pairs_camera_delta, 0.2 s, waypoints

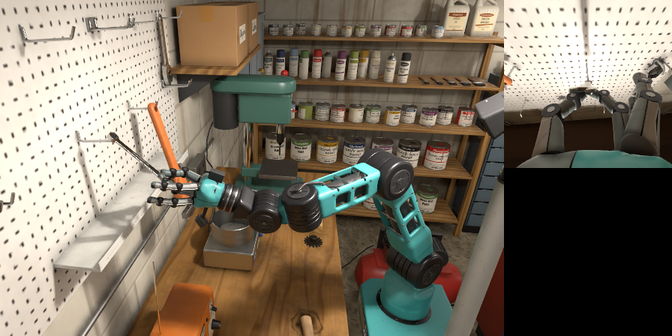R -181 17 751, -94 -34 -9, -9 50 -86, 0, tips 0 -9 121, 19 65 122, 0 6 122, -19 66 122. Camera 892, 0 -90 -44

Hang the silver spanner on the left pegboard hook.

position x=-14 y=+13 z=+6 rotation rx=+0.1 ry=-2.1 rz=+6.6 grip=-1 thumb thumb_x=+0 thumb_y=+24 thumb_z=-15 index index_x=+0 index_y=+0 index_z=+0 middle middle_x=+0 middle_y=-34 middle_z=-27 ring ring_x=+0 ring_y=+1 ring_z=+0
